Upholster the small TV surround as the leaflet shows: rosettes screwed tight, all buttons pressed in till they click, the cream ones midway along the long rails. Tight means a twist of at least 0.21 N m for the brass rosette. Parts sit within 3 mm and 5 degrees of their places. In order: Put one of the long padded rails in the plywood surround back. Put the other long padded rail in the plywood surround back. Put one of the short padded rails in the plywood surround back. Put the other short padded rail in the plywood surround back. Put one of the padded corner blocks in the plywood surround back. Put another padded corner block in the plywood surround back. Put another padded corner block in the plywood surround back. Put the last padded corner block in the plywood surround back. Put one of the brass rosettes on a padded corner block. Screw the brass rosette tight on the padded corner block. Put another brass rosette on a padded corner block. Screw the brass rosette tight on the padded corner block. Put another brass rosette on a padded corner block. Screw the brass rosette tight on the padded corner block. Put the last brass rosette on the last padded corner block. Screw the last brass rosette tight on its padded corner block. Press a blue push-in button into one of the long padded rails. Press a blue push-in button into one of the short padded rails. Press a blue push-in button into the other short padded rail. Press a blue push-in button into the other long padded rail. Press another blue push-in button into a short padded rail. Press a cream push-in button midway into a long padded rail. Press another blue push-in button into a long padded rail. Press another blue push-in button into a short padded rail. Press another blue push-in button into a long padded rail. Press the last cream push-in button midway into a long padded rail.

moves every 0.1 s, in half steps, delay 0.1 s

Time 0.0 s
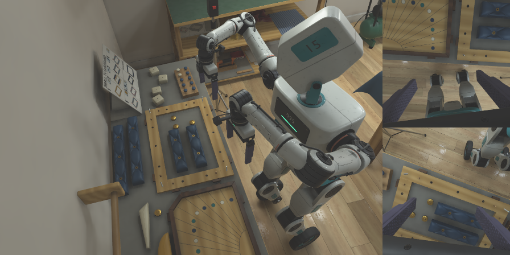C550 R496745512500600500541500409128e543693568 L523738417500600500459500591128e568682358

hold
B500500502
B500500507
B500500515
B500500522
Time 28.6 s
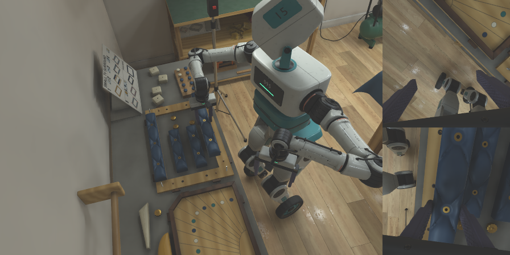C550 R491793501500600500402500479057e482741573 L557771401500600500410500544128e626714372

R540526481e496504476
R522534490e501514489
R507536496e503514503
R500522500
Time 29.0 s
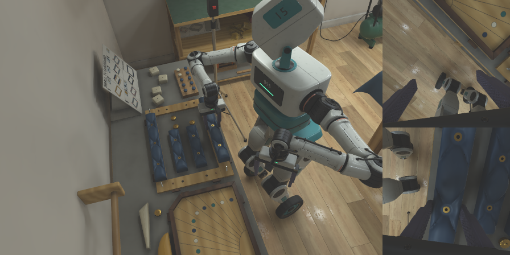C550 R499800497500600500402500479057e481743570 L557771401500600500410500544128e626714372

R500506500
hold
hold
R498502501
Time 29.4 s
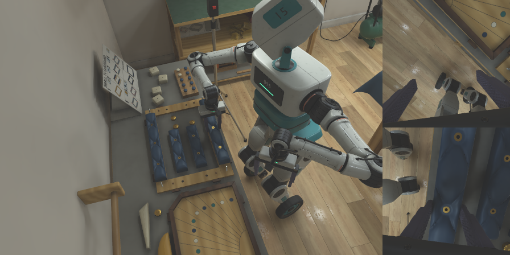C550 R499802497500600500402500479057e481743570 L557771401500600500410500544128e626714372

R498508501
R500512500
R500514500
R500516500
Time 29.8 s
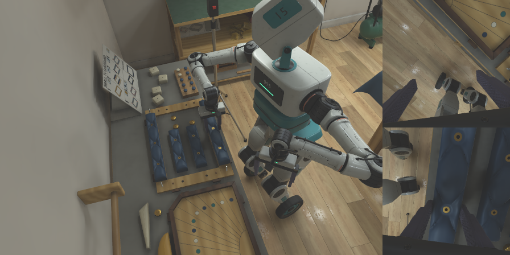C550 R498805497500600500402500478057e482745570 L557771401500600500410500544128e626714372

R500514500
R500508500
hold
hold
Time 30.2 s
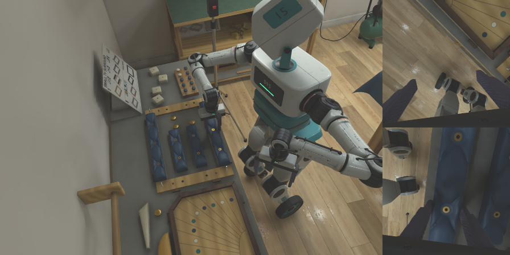C550 R498807498500600500402500478057e482745570 L557771401500600500410500544128e626714372

R500502500498500501517
hold
hold
hold
hold
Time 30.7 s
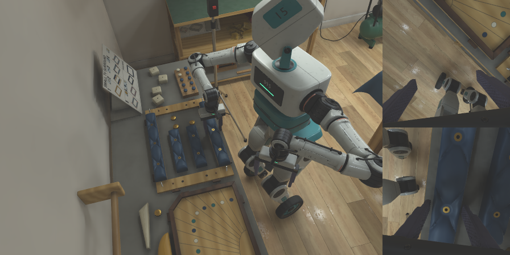C550 R498807497500600500402500478074e482746571 L557771401500600500410500544128e626714372

hold
hold
hold
R500474500
R498446499
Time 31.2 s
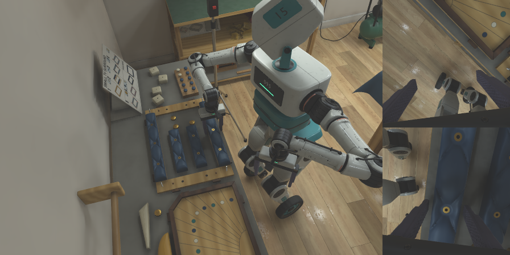C550 R498805498500600499402500478074e482745571 L557771401500600500410500544128e626714372

R488432487499500504500
R474434474499500511500
R452456451496500518500
R432484431496500524500
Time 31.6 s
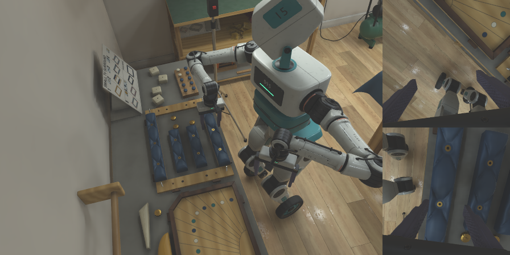C550 R492792491492600498403492478074e479739565 L557771401500600500410500544128e626714372

R427508428494500524500
R431522436494500522500
R450534460496500516500
R472540481498500509500
